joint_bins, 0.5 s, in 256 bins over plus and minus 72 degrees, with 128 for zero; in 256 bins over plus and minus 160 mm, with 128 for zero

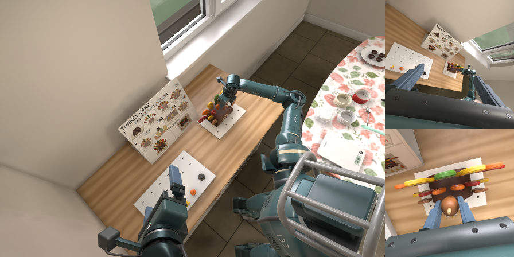R joints 111 114 -97 106 -100 95 -149, 263 -606 156, 14 -11 -98, -65 -76 -1, 35. L joints 130 8 -55 44 -67 95 -144, 449 -24 651, 22 -74 -63, -51 -64 57, 110. Torso joints 377. Base. Camera 338 65 1114, 9 -47 -88, -100 -4 -8

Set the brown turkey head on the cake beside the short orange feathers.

127 129 125 128 127 124 128 68 128 128 128 128 128 128 128 255 128 128 128 128
